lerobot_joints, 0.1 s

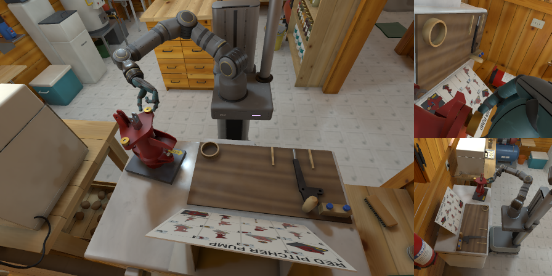R joints -56 -60 -97 92 7 76 -163, 352 -303 251, 87 2 -49, -3 100 -1, 23, tips 12 15 105, 13 64 106, 5 37 62. Torso joints 580. Base. Camera 853 20 722, -62 -14 -78, -12 99 -9
{"j1.pos": -56.3, "j2.pos": -60.4, "j3.pos": -96.7, "j4.pos": 92.4, "j5.pos": 6.9, "j6.pos": 75.5, "j7.pos": -162.9, "grip.pos": 28, "thumb_x.pos": 12.3, "thumb_y.pos": 15.1, "thumb_z.pos": 104.6, "index_x.pos": 13.2, "index_y.pos": 63.9, "index_z.pos": 105.5, "middle_x.pos": 5.3, "middle_y.pos": 36.8, "middle_z.pos": 62.0, "t1.pos": 580.4, "forward.pos": 0.0, "left.pos": 0.0, "turn_left.pos": 0.0}

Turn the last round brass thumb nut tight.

{"j1.pos": -61.0, "j2.pos": -64.6, "j3.pos": -96.2, "j4.pos": 86.2, "j5.pos": 2.5, "j6.pos": 82.8, "j7.pos": -162.2, "grip.pos": 28, "thumb_x.pos": 12.2, "thumb_y.pos": 15.4, "thumb_z.pos": 104.5, "index_x.pos": 13.2, "index_y.pos": 64.4, "index_z.pos": 105.5, "middle_x.pos": 5.3, "middle_y.pos": 36.2, "middle_z.pos": 61.7, "t1.pos": 581.4, "forward.pos": -0.1, "left.pos": -0.2, "turn_left.pos": 0.0}
